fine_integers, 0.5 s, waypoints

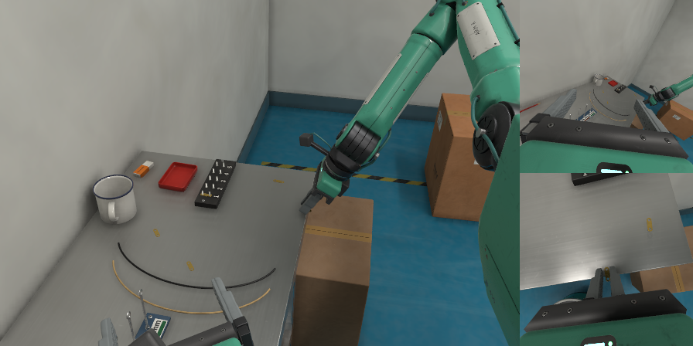R 377 -483 15, 46 -8 -88, -18 -98 -1, 14. L 567 80 329, 36 -91 -19, -91 -39 12, 110. Camera 457 423 759, 2 -81 -59, -100 -3 0
37657,-48266,1539,30018,-2828,7481,1374,56666,8002,32873,16863,-9994,12800,11000

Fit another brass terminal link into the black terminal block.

37205,-48249,1428,30026,-2834,7466,1377,56676,7974,32869,16852,-9996,12812,11000
